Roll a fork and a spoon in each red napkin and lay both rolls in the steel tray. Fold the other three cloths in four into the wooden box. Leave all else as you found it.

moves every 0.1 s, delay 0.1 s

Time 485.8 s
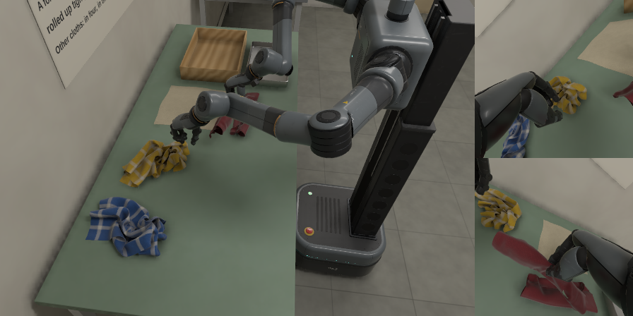C547 R498707519495599491412500548000t516534625i524549624m506550626r487548621e556625592 L459706471500600500590500457019t516471624i525435624m506436624r487460566e546637404

L500500499 B496500455
B497500466
R499500498 L500500498 B498500478
B499500490
R500499498t503522493 L500500497
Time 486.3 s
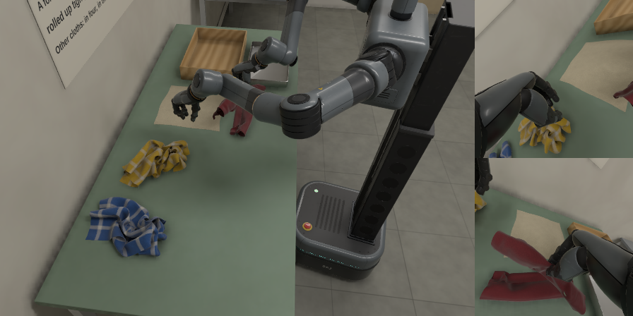C547 R503707536494599491419500559000t516534625i524549624m506550626r487548621e567625599 L457705493500600499584500445019t516471624i525435624m506436624r487460566e537637414

hold
hold
hold
hold
hold
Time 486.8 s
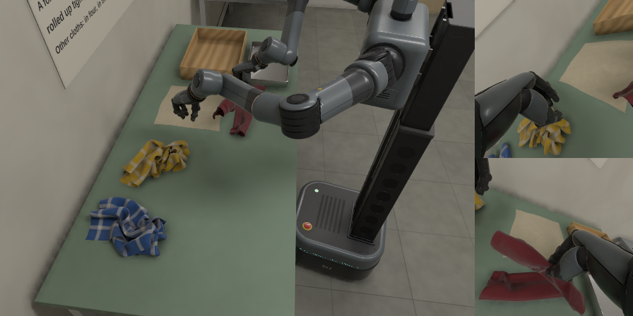C547 R503707536494599492420500560000t516534625i524549624m506550626r487548621e567625599 L457706493500600500583500445019t516471624i525435624m506436624r487460566e537637413

hold
hold
hold
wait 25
R503499506500498500500 L503500496500499500500
R507499514500497500500 L507500491500498500500
